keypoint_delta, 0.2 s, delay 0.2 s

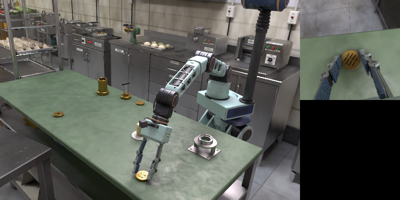R 4 614 784, -28 87 -42, -84 -1 54, 51. Base. Camera 644, 2 39 92, 100 -4 0

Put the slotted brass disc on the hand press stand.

R500495500491500506509500494 B500500500
